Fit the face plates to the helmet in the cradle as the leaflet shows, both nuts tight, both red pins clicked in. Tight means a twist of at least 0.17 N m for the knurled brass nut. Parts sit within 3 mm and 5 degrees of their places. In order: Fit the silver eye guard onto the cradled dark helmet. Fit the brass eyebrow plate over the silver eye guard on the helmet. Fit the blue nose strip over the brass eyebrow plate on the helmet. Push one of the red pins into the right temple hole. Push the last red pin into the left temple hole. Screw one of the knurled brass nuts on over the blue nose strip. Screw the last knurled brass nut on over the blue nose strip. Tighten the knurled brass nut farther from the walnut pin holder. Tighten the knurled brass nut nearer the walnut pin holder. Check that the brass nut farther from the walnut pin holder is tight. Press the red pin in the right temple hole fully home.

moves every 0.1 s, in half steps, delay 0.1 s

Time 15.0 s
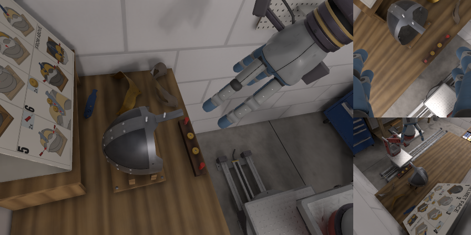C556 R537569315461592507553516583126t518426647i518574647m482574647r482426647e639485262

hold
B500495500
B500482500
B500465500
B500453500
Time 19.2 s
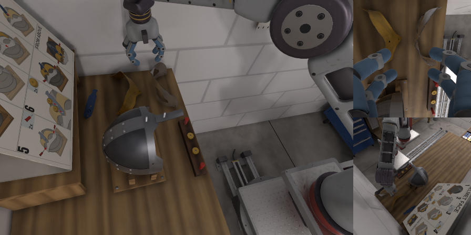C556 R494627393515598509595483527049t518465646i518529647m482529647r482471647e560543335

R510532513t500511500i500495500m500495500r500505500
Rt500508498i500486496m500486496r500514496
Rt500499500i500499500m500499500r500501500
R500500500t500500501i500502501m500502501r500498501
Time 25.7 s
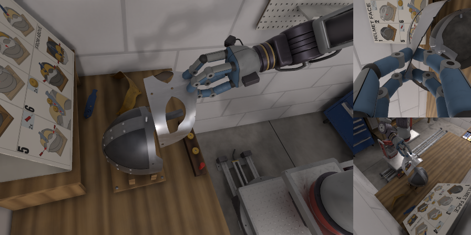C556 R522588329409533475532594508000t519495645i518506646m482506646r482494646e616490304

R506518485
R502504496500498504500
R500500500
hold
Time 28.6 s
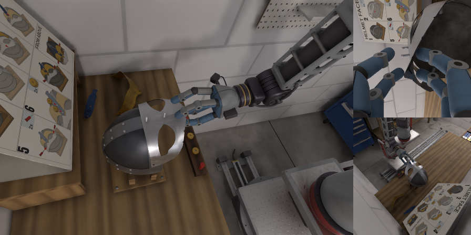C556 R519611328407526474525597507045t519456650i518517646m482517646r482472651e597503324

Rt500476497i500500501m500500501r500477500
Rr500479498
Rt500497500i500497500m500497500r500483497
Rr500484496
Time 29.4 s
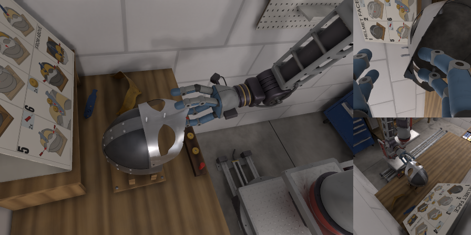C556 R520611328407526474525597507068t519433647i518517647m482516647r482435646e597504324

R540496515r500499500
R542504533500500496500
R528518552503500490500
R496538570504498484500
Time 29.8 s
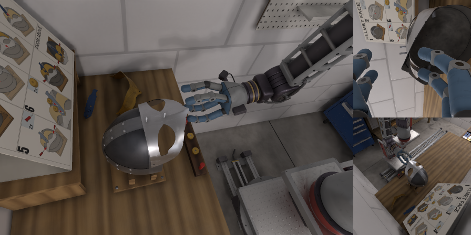C556 R527612335408529475528596508068t519433647i518517647m482516647r482434646e602503328

R468554581506498483500
R451562587506498481500
R451560587506500481500
R451560587507500479500
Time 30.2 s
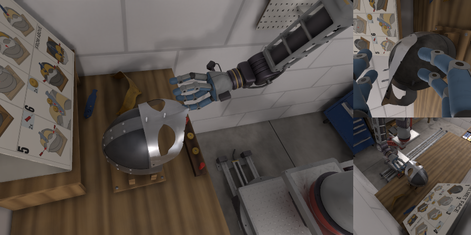C556 R519624352413542474540591512068t519433647i518517647m482516647r482434646e596511337

R451562587509500479500
R451562587509500479500
R451562587508500481500
R451560587506500481500
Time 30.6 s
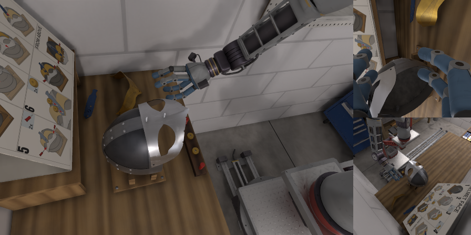C556 R509638370420555476552583517068t519433647i518517647m482516647r482434646e589522345

R451560585506498481500
R454558583508498481500
R456554577508500483500
R462546566506500485500
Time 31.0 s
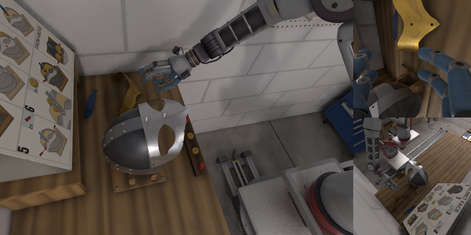C556 R500650387429566478563575522068t519433647i518517647m482516647r482434646e582536352

R469538553506500487500
R482522532
hold
R500500502
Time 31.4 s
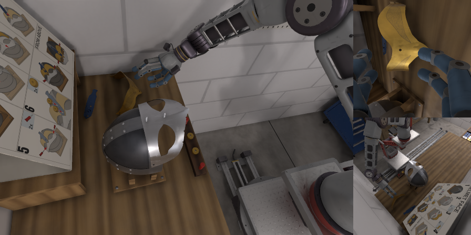C556 R496656394433571479567570524068t519433647i518517647m482516647r482434646e579543355

hold
R498504500t500497500
R486520496
R475538493
R469544490
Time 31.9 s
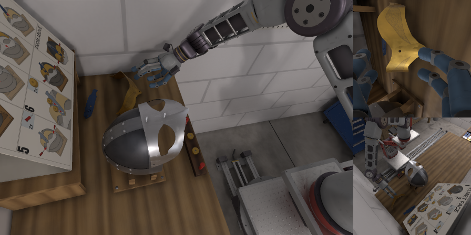C556 R494658394433571479567570524071t519430647i518517647m482516647r482434646e577546356

R471538490
R477530493
R481522494
R483518494
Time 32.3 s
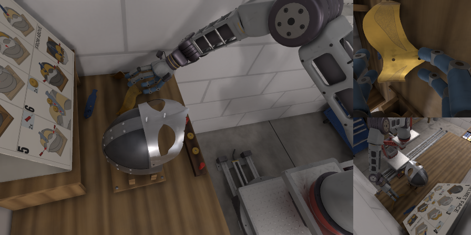C556 R489666392433571479567570524071t519430647i518517647m482516647r482434646e573552356

R485516494
hold
R498504500
hold
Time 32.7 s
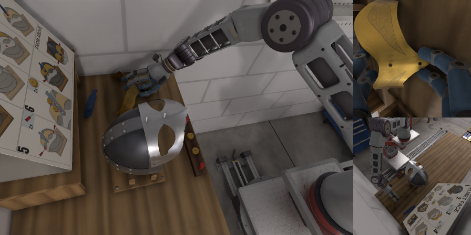C556 R486668391433571479567570524071t519430647i518517647m482516647r482434646e572554355

hold
Rt500509500i500489496m500494500r500505500
Rm500489496
Rt500509500i500489496m500489496r500506501
Rt500510499i500489495m500489495r500508501
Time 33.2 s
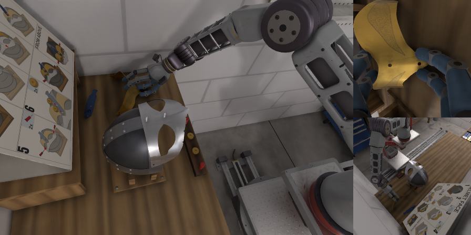C556 R486668391433571479567570524061t519435646i518512645m482513646r482435646e572554355

Rt499513500r500510501
Rt500514501r500510502
Rt500513503
Rt501510505i500491497m500491497r500508502
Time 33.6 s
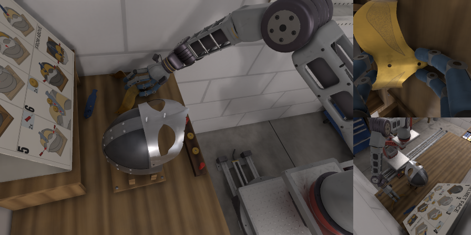C556 R486668391433571479567570524057t518439645i518512645m482513646r482436646e572554355

Rt502508504i500491496
hold
hold
R506476501
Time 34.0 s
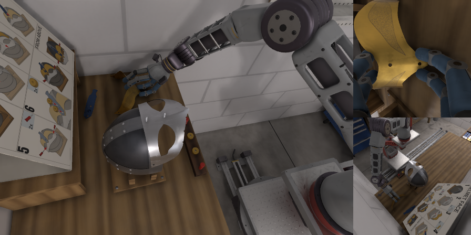C556 R486668391433571479567570524058t519438648i518513646m482513646r482436646e572554355

R510448501
R511420493500500498500
R511412479501500492500
R507400463503500488500
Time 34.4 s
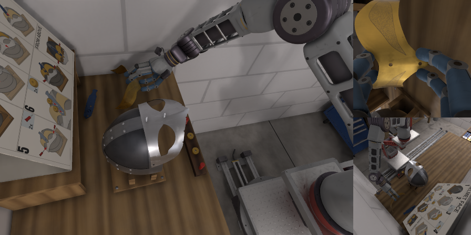C556 R488655390435573480569569524058t519439648i518513646m482514647r482436646e575543351

R502398450504498484500
R501396440504498480500
R501396440505500478500
R503394440507500479500
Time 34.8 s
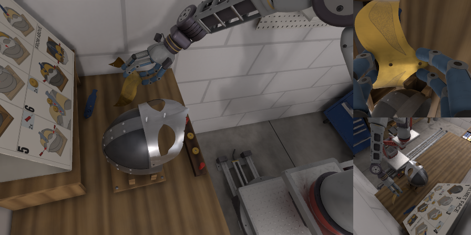C556 R489634379445581482577558526058t519439648i518513646m482514647r482436646e578524338

R505396440507498477500
R507396438507498477500
R507396438505498474500
R510398437508498471500
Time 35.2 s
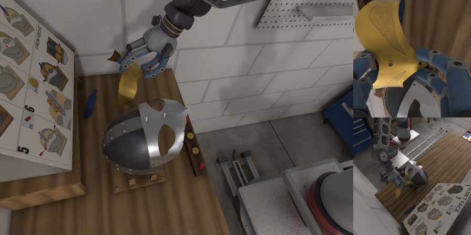C556 R491613366459590486585543530058t519439648i518513646m482514647r482436646e583511323

R512402433508500469500
R515408425508500465500
R522416420511498461500
R525434412511498457500
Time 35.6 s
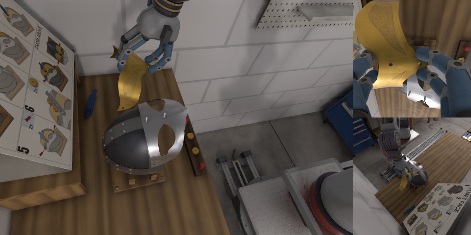C556 R495594352482598493593519533058t519439648i518513646m482514647r482436646e585504311

R530452405511498455500
R528482405511498457500
R527504411511498461500
R523520424508500469500
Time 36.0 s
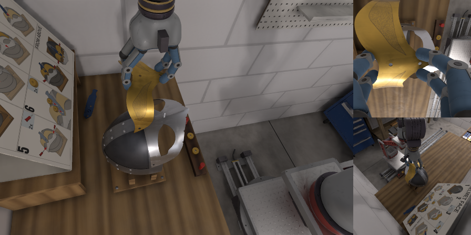C556 R502588334512599502593488534058t519439648i518513646m482514647r482436646e582503301

R520524436505500474500
R517524446502500480500
R514526451502498482500
R510514469
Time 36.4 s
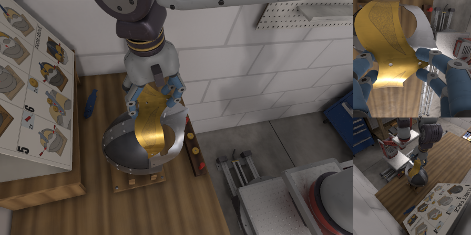C556 R506593322527596506590473533058t519439648i518513646m482514647r482436646e578505296

R501506488500500496500
hold
hold
R499518508
